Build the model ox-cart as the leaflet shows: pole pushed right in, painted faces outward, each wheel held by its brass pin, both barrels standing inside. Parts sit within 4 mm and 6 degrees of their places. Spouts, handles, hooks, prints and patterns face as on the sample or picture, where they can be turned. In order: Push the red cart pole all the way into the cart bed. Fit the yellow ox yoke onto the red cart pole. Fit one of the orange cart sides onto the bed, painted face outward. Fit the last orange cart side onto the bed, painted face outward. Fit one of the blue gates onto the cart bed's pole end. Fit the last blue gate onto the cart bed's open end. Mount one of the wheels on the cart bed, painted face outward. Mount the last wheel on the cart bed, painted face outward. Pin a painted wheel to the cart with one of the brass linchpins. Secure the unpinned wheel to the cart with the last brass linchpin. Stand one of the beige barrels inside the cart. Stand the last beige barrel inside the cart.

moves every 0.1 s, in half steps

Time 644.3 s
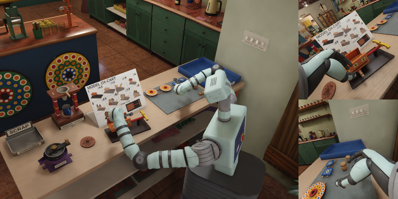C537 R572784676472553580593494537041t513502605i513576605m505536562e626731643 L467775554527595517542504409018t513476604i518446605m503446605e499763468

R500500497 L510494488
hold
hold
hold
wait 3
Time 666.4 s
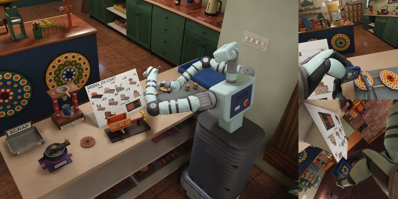C537 R512778674421500561441476423057t513503605i518572605m504573605e618741690 L511771676537581546579498439004t513470605i518454606m503453605e517762572

Lt500496499i500502499m500500499
Lt501492497i499504498m501501499
hold
Lm500502500
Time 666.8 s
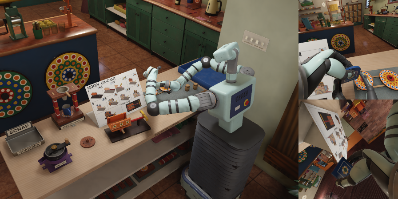C537 R512778674421500561441476423056t513503605i518572605m504573605e618741690 L511772676537581546579498439003t513469604i517454605m504453605e517762572

Lt500494498i500505498m500503499
hold
hold
Rt500503500i500498500m500499500
Rt501500500i500500501m500499500
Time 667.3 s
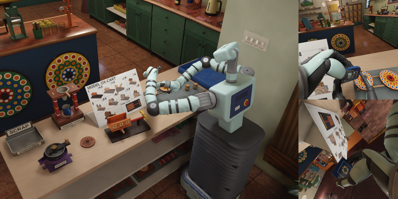C537 R512778674421500561441476423057t513503605i518572605m504573605e618741690 L511772676537581546579498439003t513469604i518454605m504454605e517762572

Rt500499500i500501500m500501500
Rt500498500i500502500m500502500
Rt500498500i500502499m500503500
Rt500497500i500503500m500504500
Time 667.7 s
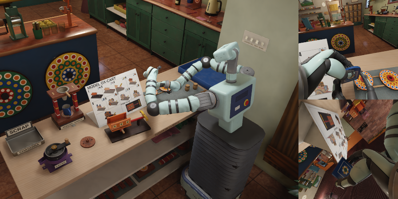C537 R512778674421500561441476423061t513501604i518574605m504574605e618741690 L511772676537581546579498439003t513469604i518455605m504454605e517762572

Rt500495500i500508500m500507500
Rt500497500
hold
Ri500501500
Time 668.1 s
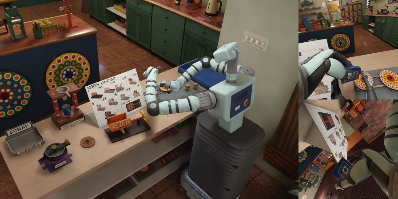C537 R512778674421500561441476423071t513497604i518581605m504581605e618741690 L511772676537581546579498439003t513469604i518455605m504454605e517762572

R511496493
R523496485
R536496476
R546496468e508494512
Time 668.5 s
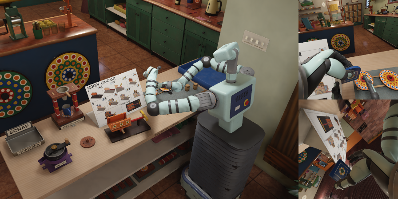C537 R516779671421500561441476423071t513497604i518581605m504581605e619741692 L511772676537581546579498439003t513469604i518455605m504454605e517762572

R547490469496500502500e508494512 L498494496500496500500
R541482477492502503500e511498515 L488488490501492498500
R545476499486506507500e522502527 L475482471502484494500
R559476527478508510500e539512547 L466480445502476488500
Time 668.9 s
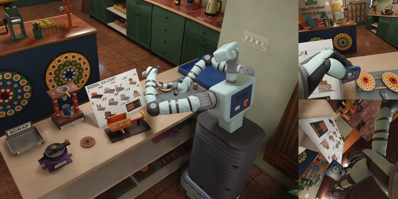C537 R526776667422502563440470426072t513497604i518581605m504581605e622739696 L507770673536579549583497444003t513469604i518455605m504454605e516761568

R568482547471508512500e553522558 L462480428503470487500
R569490561467510514500e558528558 L461484419505468485500
R564494570467510514500e562532553 L464484416503468484500
R561500573470510514500e565532550 L465486415502470486500
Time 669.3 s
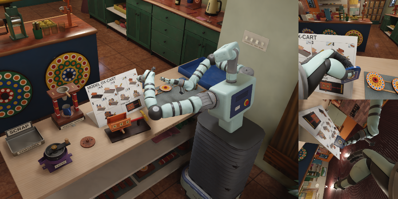C537 R538774678425510566439451438072t513497604i518581605m504581605e635744709 L499767659532574559592490463003t513469604i518455605m504454605e519754551

R560502575470510514500e566530543 L463488414502470486500e525458427
R557504575468510512500e568530537 L465488412503468484500t501493499i500504499e531456429
R557504575467510514500e568526532 L467488412503468487500e535458435
R559506576470512514500e569522527 L469490413502468486500e533482446
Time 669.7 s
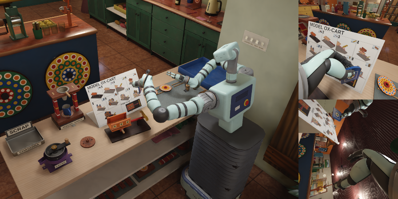C537 R553776697429521568441430460072t513497604i518581605m504581605e651750718 L490764637524569568597478488003t513469605i518454605m504454605e526743535

R560506578470512514500e570520523 L467490412503468484500e528514455
R559508579468510512500e574516521 L466490408503468484500e527532460
R557510581468510512500e569510517 L466494408502468486500
R557508581470510514500e568506513 L464494406502468486500
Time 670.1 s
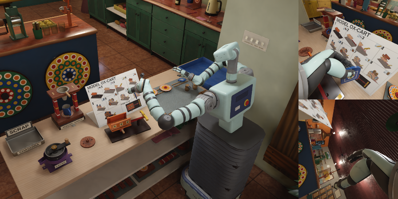C537 R564778712432529567445419480072t513497604i518581605m504581605e668753723 L483762621516565574595468507003t513469605i518454606m504454605e532749525

R559508582471510512500e569502509 L466494405502468486500
R560508583471510512500e567498505 L466496405503468487500
R560508580471510512500e561496502 L466502405503470487500
R559510579472510511500e558494500 L466510405502472486500
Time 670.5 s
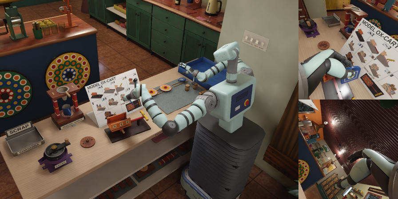C537 R579781732433539564454412506072t513497604i518581605m504581605e683752724 L473762597503561579585457530003t513469605i518454606m504454605e538755518

R550508571478508507500e548492499 L469522416500474487500
R538504554484506507500e534492497 L475538434501476490500
R527504533489504504500 L484544457501482493500
R514500517495502503500 L496540480
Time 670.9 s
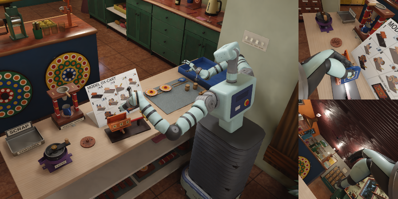C537 R587783744434544561459411519072t513497604i518581605m504581605e692751724 L467768584496560580576450542003t513469605i518454606m504454605e542759515

R508498509 L502532494498496499500
L503516500500498500500
L503506500
L503500500
